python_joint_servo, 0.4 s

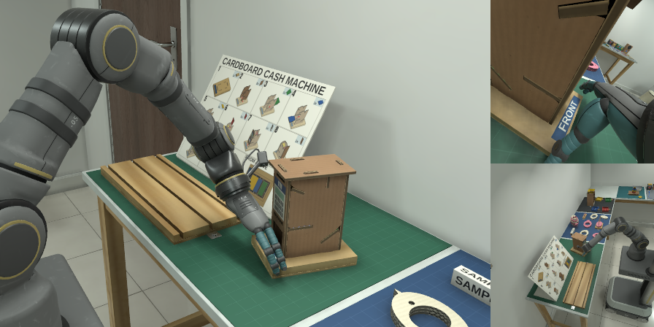R joints -25 37 -3 99 -43 64 162, 493 42 -2, 32 -10 -94, -28 -96 0, 81, tips 13 -31 89, 18 110 90, 4 111 91. Torso joints 485. Base. Camera 34 -547 473, 52 76 -38, 83 -56 3
arm.servo_j([-0.435, 0.651, -0.044, 1.727, -0.752, 1.123, 2.835])
arm.gripper.move(0.081)
arm.move_thumb(0.013, -0.031, 0.089)
arm.move_index(0.018, 0.110, 0.090)
arm.move_middle(0.004, 0.111, 0.091)
torso.move(0.485)
base.move(0.000, 0.000, 0.000)

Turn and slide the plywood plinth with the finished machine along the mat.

arm.servo_j([-0.431, 0.683, -0.046, 1.712, -0.758, 1.107, 2.843])
arm.move_thumb(0.012, -0.031, 0.089)
